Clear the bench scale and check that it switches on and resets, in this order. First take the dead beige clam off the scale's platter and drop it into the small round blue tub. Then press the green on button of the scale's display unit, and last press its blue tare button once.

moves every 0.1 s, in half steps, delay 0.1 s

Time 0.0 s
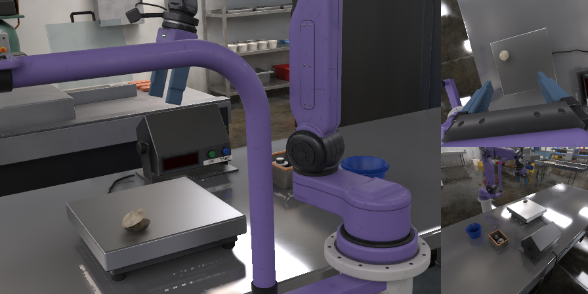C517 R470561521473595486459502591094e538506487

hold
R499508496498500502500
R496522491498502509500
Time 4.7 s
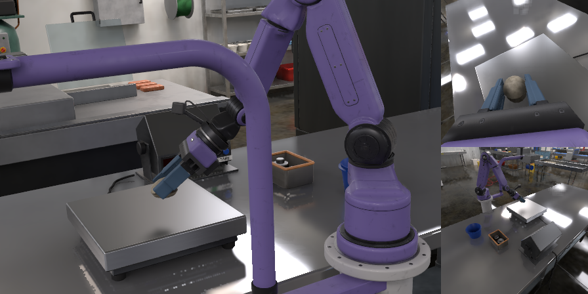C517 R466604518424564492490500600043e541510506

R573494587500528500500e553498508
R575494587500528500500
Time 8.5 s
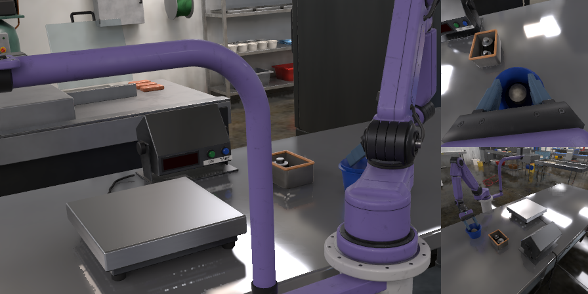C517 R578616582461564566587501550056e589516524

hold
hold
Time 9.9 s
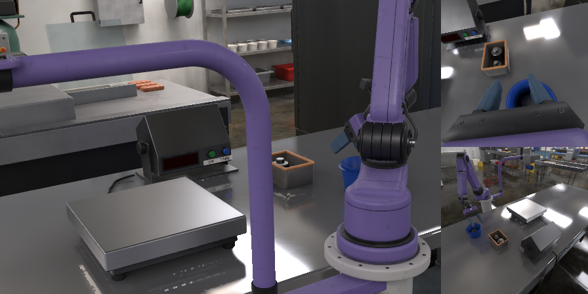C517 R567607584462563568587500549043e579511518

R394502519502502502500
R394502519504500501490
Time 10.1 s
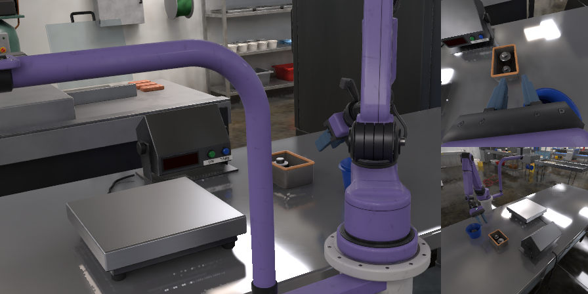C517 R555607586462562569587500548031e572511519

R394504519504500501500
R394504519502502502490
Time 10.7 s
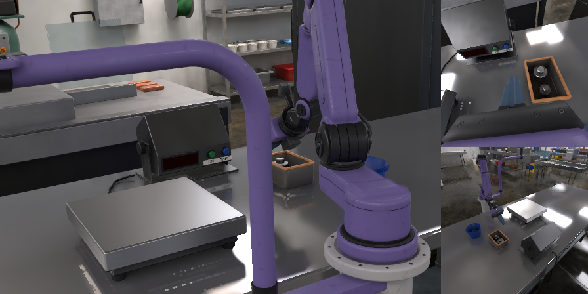C517 R520609593461559571588501548000e547513525

R409524545504500501500e416536529
R415534556502502502500e428546539
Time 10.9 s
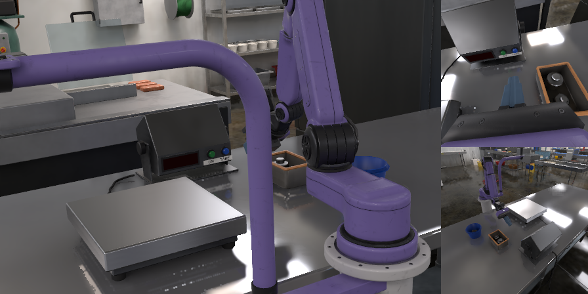C517 R509611597461558572588500548000e538516528

R436536556502502502500e446546537
R455530548e461544530
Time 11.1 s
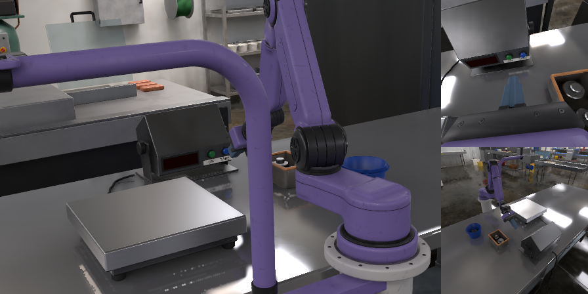C517 R500615604461557572588500547000e530521532

R474520532
R491510516
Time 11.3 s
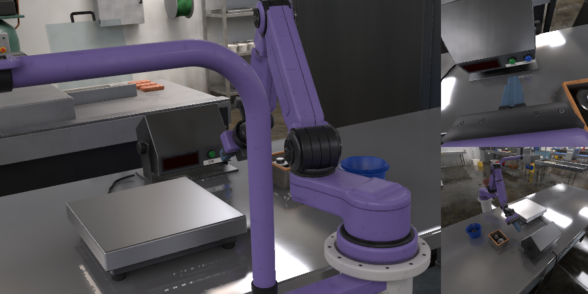C517 R495618609461556573588500547000e525526536

R499502506
hold
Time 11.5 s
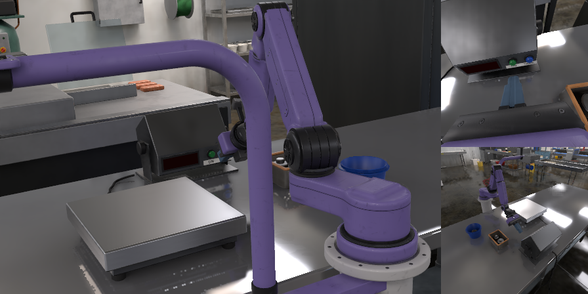C517 R495619610461556573588500547000e524527537

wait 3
R496506509
R491512518
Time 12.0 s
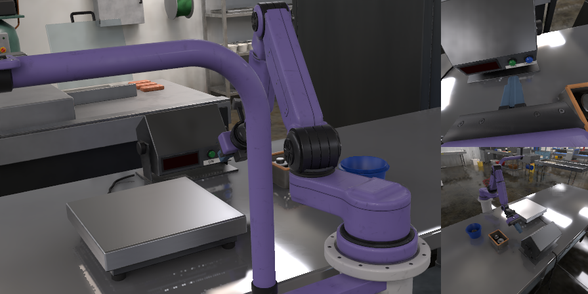C517 R495619610461556573588500547000e524528538

R485518527
R480520535
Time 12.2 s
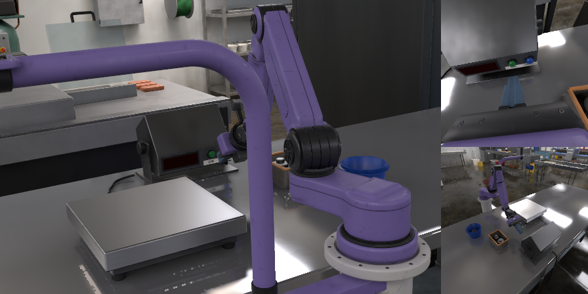C517 R494621613461556573588500547000e523531540

R480514535
R486504529
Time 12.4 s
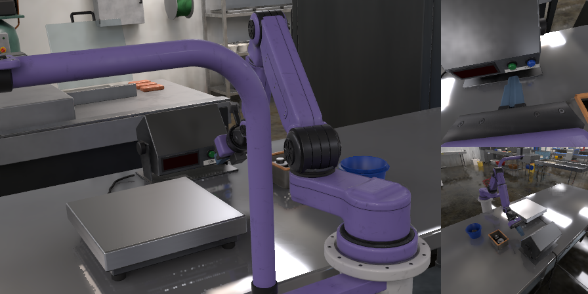C517 R491623617461556573588500547000e522533542

R490500522
R491500516
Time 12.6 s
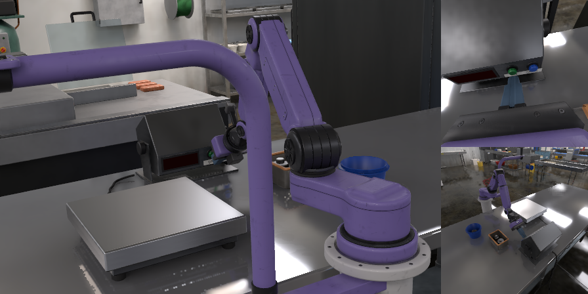C517 R490623619461556573588500547000e521534543

hold
hold
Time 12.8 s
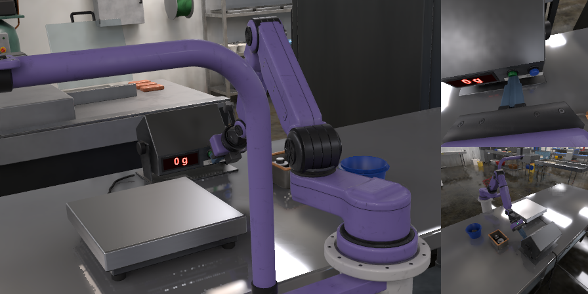C517 R489624621461557573588500547000e521535543

hold
hold
R503498495
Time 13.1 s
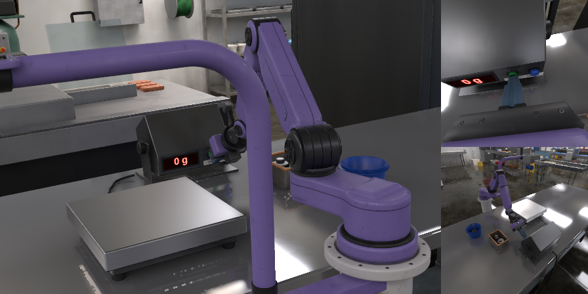C517 R489623621461557573588500547000e521535543

R511498485
R525500485
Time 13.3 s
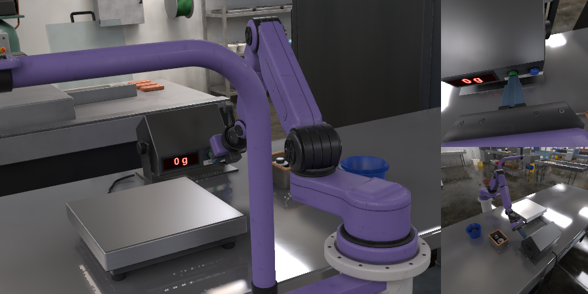C517 R490623619461556573588500547000e521534543

R539500490
R547500509
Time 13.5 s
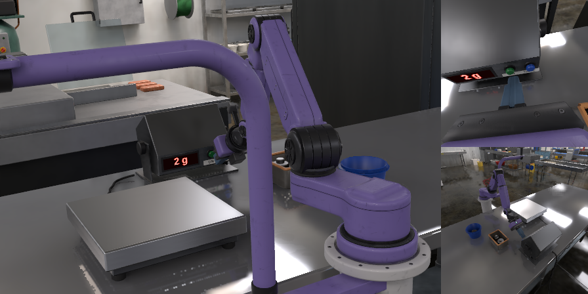C517 R493623618461556573588500547000e522534543

R544500524
R522500530
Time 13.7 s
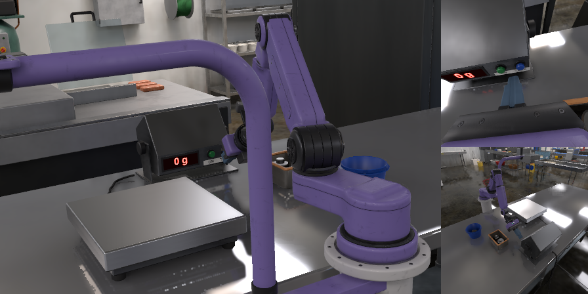C517 R499623621461556573588500547000e528534545

R500500529
R490500522
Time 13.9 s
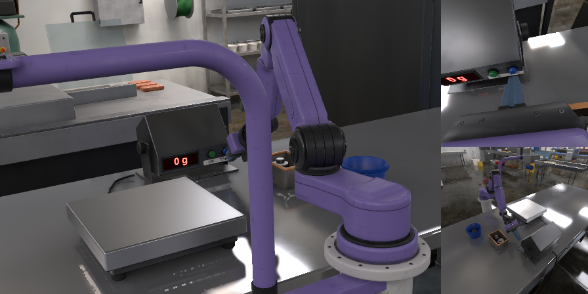C517 R499623624461556573588500547000e528535546

R491500516
R496500509
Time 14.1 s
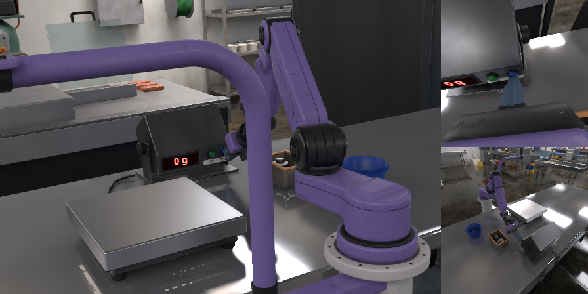C517 R499623626461557573588500547000e528536547

hold
hold
R503496493
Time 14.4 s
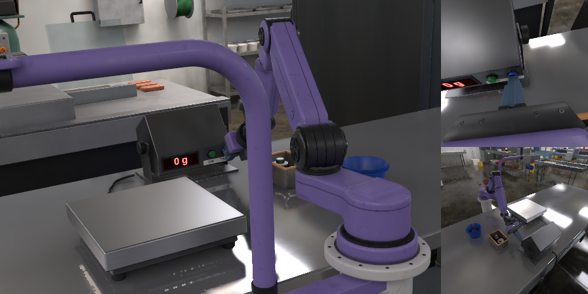C517 R499623626461557573588500547000e528536547

R509496482502500502540
R516492468502500500540
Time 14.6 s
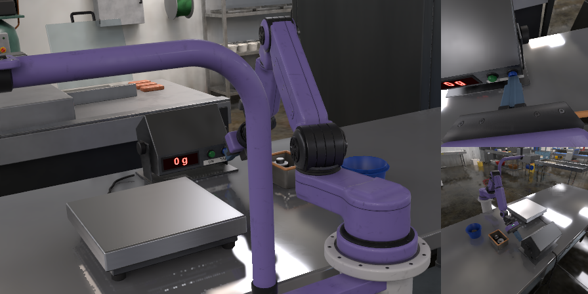C517 R499623625461556573588500547000e528535546

R522482457500500500540
R527462450500500500540
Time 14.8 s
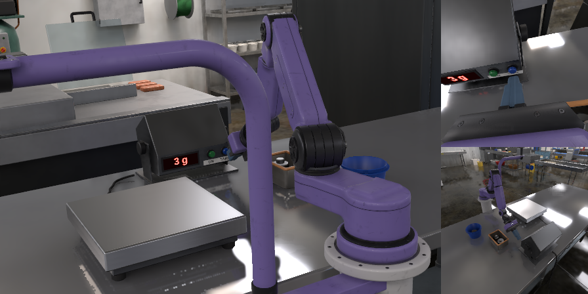C517 R501622621461556573588500547000e529533545

R528448447500500500540
R527444450500500500540
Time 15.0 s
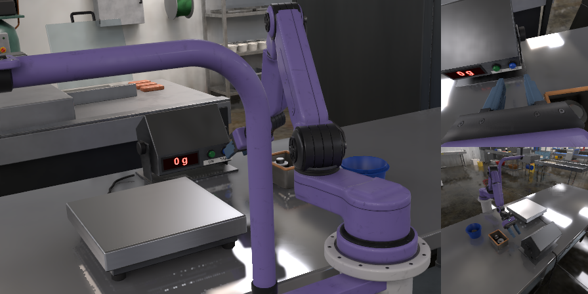C517 R504617615461556573588500547052e531528540

R525446454500500500540
R518460466498500500514
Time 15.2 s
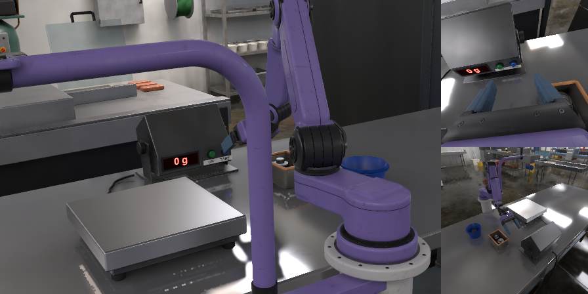C517 R507610609461556574588500547092e533522534

R510476480
R504490491
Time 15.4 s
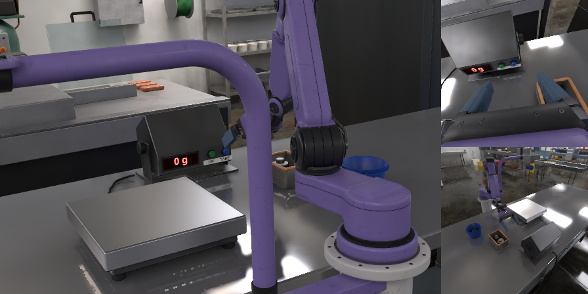C517 R509606606461556573588500547094e535517528

hold
hold
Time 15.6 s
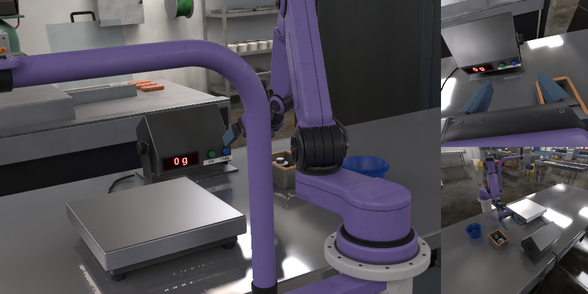C517 R509606605461556573588500547094e535517527

hold
hold
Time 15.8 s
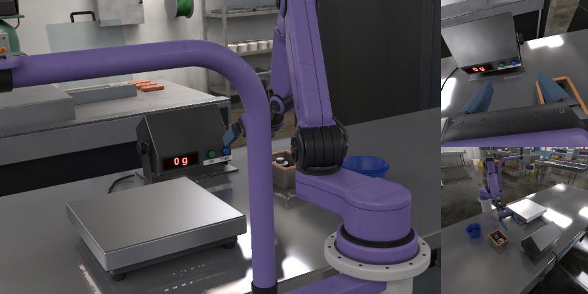C517 R509606605461556573588500547094e535517527

hold
hold
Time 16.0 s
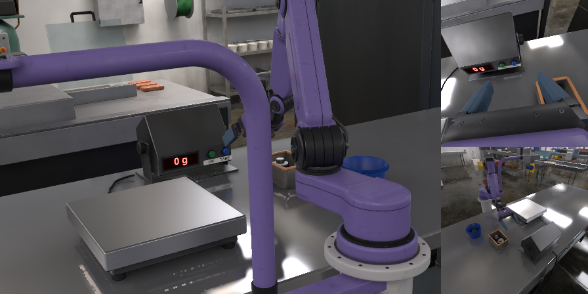C517 R509606605461556573588500547094e535517527

hold
hold
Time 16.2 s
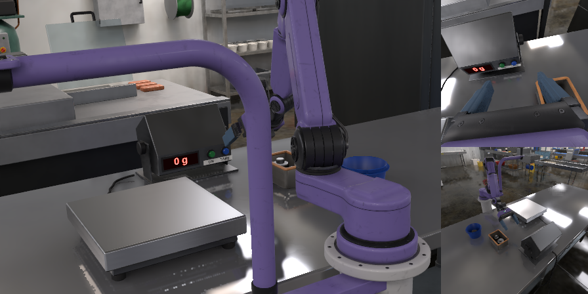C517 R509606605461556573588500547094e535517527

done
